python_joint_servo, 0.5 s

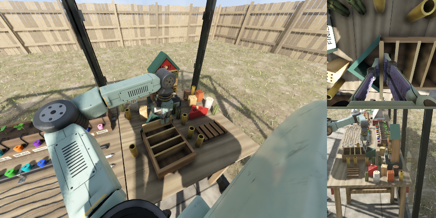R joints -14 103 81 109 75 95 4, 567 -306 118, 1 1 -100, -98 19 -1, 8. Torso joints 582. Base. Camera 224 -50 561, 61 -45 -65, -59 -80 0
arm.servo_j([-0.244, 1.802, 1.412, 1.907, 1.311, 1.655, 0.066])
arm.gripper.move(0.008)
torso.move(0.582)
base.move(0.000, 0.000, 0.000)

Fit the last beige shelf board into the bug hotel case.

arm.servo_j([-0.256, 1.764, 1.453, 1.936, 1.356, 1.611, 0.062])
arm.gripper.move(0.005)
